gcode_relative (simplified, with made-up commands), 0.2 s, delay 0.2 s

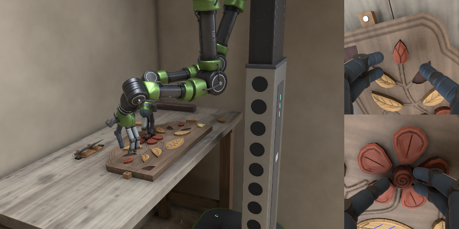R 338 242 46, 0 0 -100, 30 -95 0, 31, tips 0 -24 144, 12 24 146, -12 24 146. L 288 471 76, 0 1 -100, 95 -32 0, 48, tips 0 33 145, 12 -32 146, -12 -32 146. Base. Camera -422 1434 560, 45 -84 -29, -89 -46 -3

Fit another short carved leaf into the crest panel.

T1 G91 G1 X-0.1 Y-48.3 Z9.3 A0.1 B0.0 C-1.6 S34.9
T1 M100 (thumb) 0.0 -1.1 0.7
T1 M100 (index) 0.0 0.7 0.9
T2 G91 G1 X0.0 Y0.0 Z0.0 A0.0 B0.0 C0.0 S48.4
